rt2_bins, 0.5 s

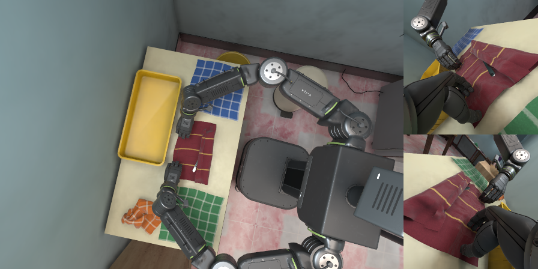R 602 -87 13, 4 2 -100, 0 100 2, 37, tips 9 15 105, 18 64 105, 3 64 106, -10 65 102, -23 67 92. L 597 108 13, 4 -2 -100, -4 100 -3, 38, tips 10 -14 104, 17 -65 105, 3 -65 106, -11 -65 103, -23 -67 92. Base. Camera 517 -6 995, 2 -7 -100, -97 -26 0

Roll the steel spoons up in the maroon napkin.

0 117 127 128 128 128 128 135 130 128 128 128 128 128 128 128 128 128 128 128 128 128 128 121 128 128 128 128 128 137 129 128 128 128 128 128 128 128 128 128 128 128 128 128 128 128 128 128
